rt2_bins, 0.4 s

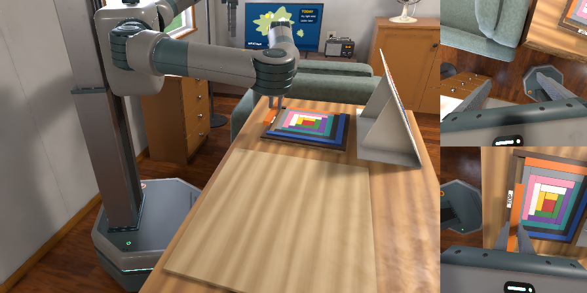R 544 -119 115, 0 -1 -100, 90 -44 0, 21. L 433 361 293, 0 0 -100, 0 -100 0, 128. Base. Camera 276 -1203 595, 5 86 -51, 100 -7 -3

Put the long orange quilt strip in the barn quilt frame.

0 147 176 124 128 128 128 219 128 128 128 128 128 128 0 128 128 128
